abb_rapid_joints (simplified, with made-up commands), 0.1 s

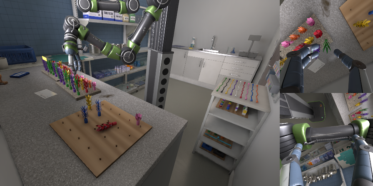R joints 0 79 129 0 111 0, 258 -223 1550, 0 0 -100, 100 0 0, 126, tips 0 -75 146, 12 74 147, -12 74 147. L joints -9 23 101 -44 -111 -121, 576 222 1089, -4 3 -100, 30 95 1, 39, tips 0 29 146, 12 -28 147, -12 -28 147. Torso joints 745. Base. Camera 558 1020 1324, -40 -80 -45, -91 41 6
T_ROB_R: MoveAbsJ [0.4,79.5,129.4,0.3,111.2,-0.2], v10, fine, tool0;
T_ROB_R: g_MoveTo 126.1;
T_ROB_R: Set_thumb [0.0,-74.8,145.6];
T_ROB_R: Set_index [11.5,73.6,146.7];
T_ROB_R: Set_middle [-11.5,73.6,146.7];
T_ROB_L: MoveAbsJ [-8.5,22.6,100.8,-44.2,-111.1,-121.2], v10, fine, tool0;
T_ROB_L: g_MoveTo 39.1;
T_ROB_L: Set_thumb [0.0,28.6,145.7];
T_ROB_L: Set_index [11.5,-27.7,147.0];
T_ROB_L: Set_middle [-11.5,-27.6,146.9];
Set_torso [745.1];
Set_base [0.0,0.0,0.0];

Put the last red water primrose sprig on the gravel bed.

T_ROB_L: MoveAbsJ [-0.6,21.4,101.7,-45.3,-111.4,-124.0], v400, fine, tool0;
T_ROB_L: g_MoveTo 39.2;
T_ROB_L: Set_thumb [0.0,28.7,145.7];
T_ROB_L: Set_index [11.5,-27.8,147.0];
T_ROB_L: Set_middle [-11.5,-27.7,146.9];
Set_base [0.0,-0.1,0.0];
